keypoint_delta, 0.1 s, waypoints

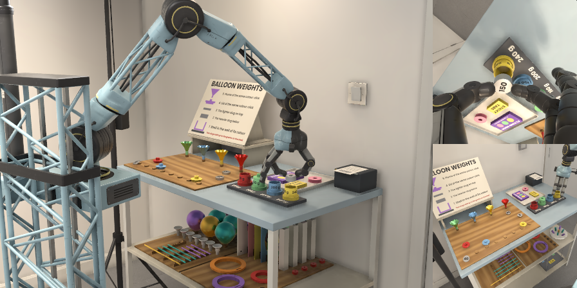R 254 485 1804, 2 99 16, -99 0 15, 26, tips 0 -29 159, 30 95 176, 0 21 161, -30 95 176. Camera 584, 0 20 98, 100 1 0

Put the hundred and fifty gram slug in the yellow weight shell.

R501500498486500501514501496t500513493i500500500m500480489r500501500
